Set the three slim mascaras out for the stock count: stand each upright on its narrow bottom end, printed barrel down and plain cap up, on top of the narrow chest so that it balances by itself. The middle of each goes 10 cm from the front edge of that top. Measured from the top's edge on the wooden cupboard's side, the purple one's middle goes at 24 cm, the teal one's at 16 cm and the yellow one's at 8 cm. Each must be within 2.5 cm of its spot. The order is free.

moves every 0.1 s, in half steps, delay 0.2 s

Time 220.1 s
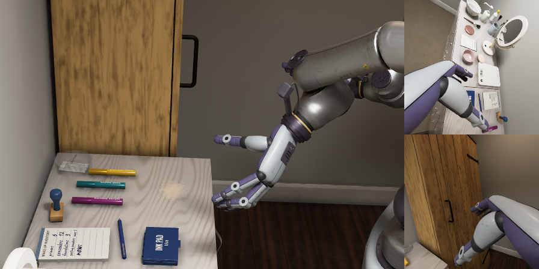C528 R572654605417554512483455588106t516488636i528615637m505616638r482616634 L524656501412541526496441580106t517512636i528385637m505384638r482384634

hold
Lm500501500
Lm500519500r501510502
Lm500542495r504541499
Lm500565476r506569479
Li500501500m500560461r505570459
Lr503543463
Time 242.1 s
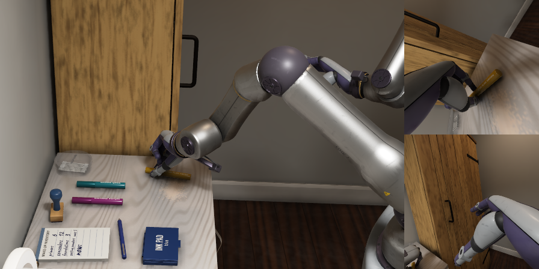C528 R572654605417554512483455588106t516488636i528615637m505616638r482616634 L489709583449585512501514401000t515463637i524435639m505465591r489471576

L511502445496500474500t501494499m500502496r500500498
L507504450496500478500i499508498m500501495r500500497
L506504456498500480500m500501495r500500496
L504504459498498480500m500501495
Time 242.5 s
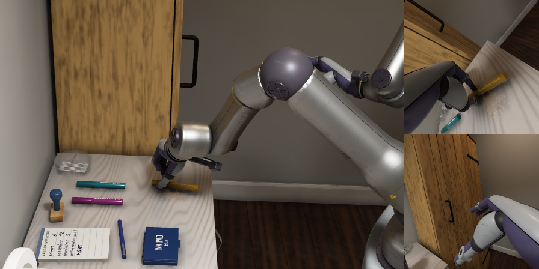C528 R572654605417554512483455588106t516488636i528615637m505616638r482616634 L493708569468594508505510401000t515462637i524436638m505466589r489471577

L502504459498498480500m500501495r500500498
L501504456498500480500
L500506452499498477500
L500506448498498472500
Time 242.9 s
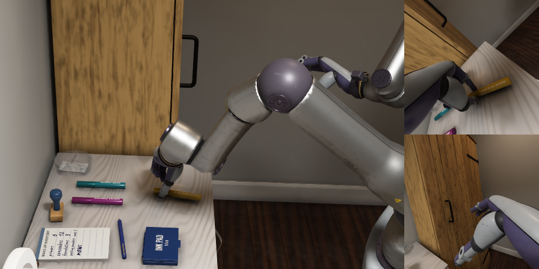C528 R572654605417554512483455588106t516488636i528615637m505616638r482616634 L494708560481598505507507400000t514462637i524436639m506466585r489471573

L498508445496496467500
L498508447495494463500
L497510455495494461500
L495510463495492461500
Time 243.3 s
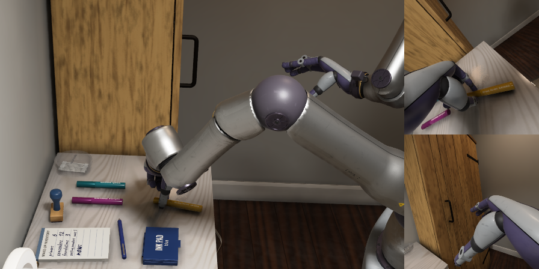C528 R572654605417554512483455588106t516488636i528615637m506616638r482616634 L494708550499600503511503401000t514461636i524436639m505466584r489471573

L496510474497492463500
L495512482497492463500
L497512489498492468500
L498512493500492475500
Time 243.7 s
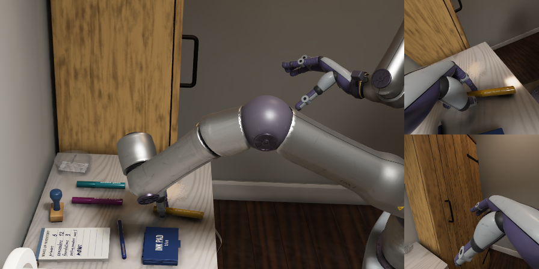C528 R572654605417554512483455588106t516488636i528615637m506616638r482616634 L494708542526597502517497401000t514461636i524435639m505466584r489471573

L501512496500496485500t502497499i499509496m500501498r500500499
L503512497500500494500
hold
hold
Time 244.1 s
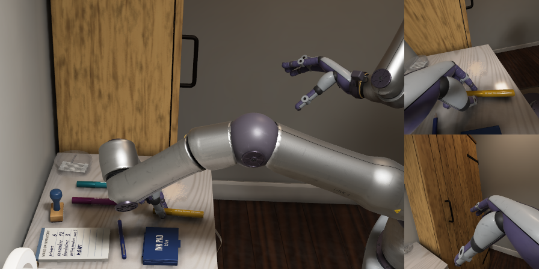C528 R572654605417554512483455588106t516488636i528615637m506616638r482616634 L493708541542591503521493403000t515460636i524434639m505467584r489471573

L504502499500506506500t502497500i499512496
L506492500502512515500t502495499i499514495m500501497r500500499
L508474502503514524500t502493499i499515495
L506460502505514531500t502493498i499509497m500501497
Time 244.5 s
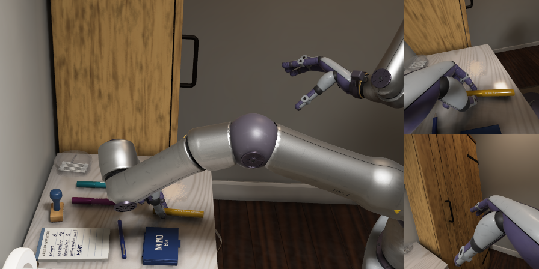C528 R572654605417554512483455588106t516488636i528615637m506616638r482616634 L494708541541591502520493402000t515460636i524434638m505467583r489471572

L506452500506512535500t502493499i499506498m500500499
L506454500508510536500t503494499i500504499m500500502r500500501
L508458500508510536500m500500503r500500503
L508462500510508537500m500500504r500500504
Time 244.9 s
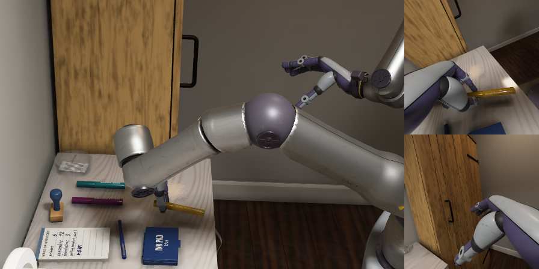C528 R572654605417554512483455588106t516488636i528615637m505616638r482616634 L494702541520598501511499401000t514464637i523438638m505468581r489472572

L508466500510508537500t501494498
L506472500510508537500
L508476507512506535500
L508478515511506533500
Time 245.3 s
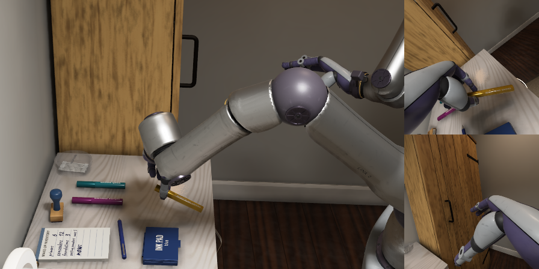C528 R572654605417554512483455588106t516488636i528615637m505616638r482616634 L495693541493600507504507400000t516463637i524436638m505468584r489472575

L509482524509504532500i500506498m500500502r500500501
L509484530509504530500t501495499
L511486537509504530500t501494499i500507498r500500499
L509490545509502530500t501493498i499508497m500499500r500500498
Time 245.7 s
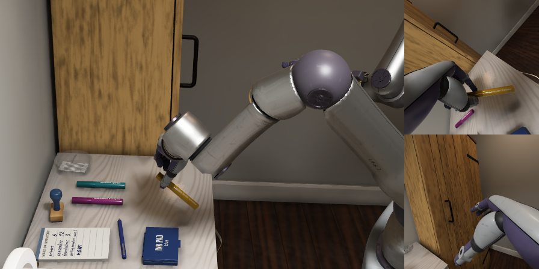C528 R572654605417554512483455588106t516488636i528615637m505616638r482616634 L496689544470594516497515401000t515463637i524436638m506468584r489472576

L512490556511502531500t501491498i499509497m500500498r500500496
L511492564513504533500t501490497i499509496m500500497r500500496
L511494571512502535500t501489497i499510496m500501497
L510496576514502536500t502489497i499511496m500501497
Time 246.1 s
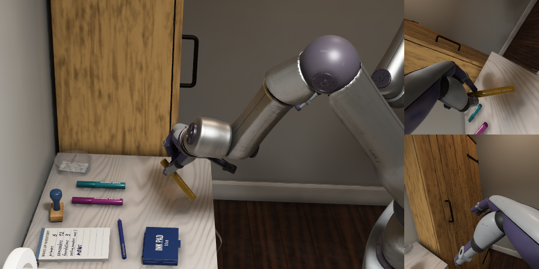C528 R572654605417554512483455588106t516488636i528615637m505616638r482616634 L498686554451584524490522403000t515463637i523437638m505467583r489472574

L508498576514502536500
L506502573514500536500t503491498i499509497m500500497
L506506569516500534500t503494499i500506498m500500499
L506508563516502534500i500505498m500500501r500500501
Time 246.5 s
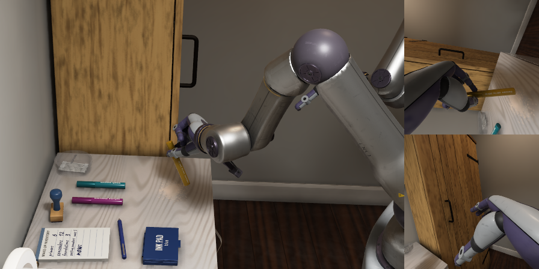C528 R572654605417554512483455588106t516488636i528615637m505616638r482616634 L499684571432565533481528406000t514463637i523437638m506468581r489472571

L503510551516502534500m500500503r500500502
L504512541516500534500t502494498m500500504r500500503
L503512524516500528500t501493498
L503510511512500523500t501492498i499507498m500500501r500500501
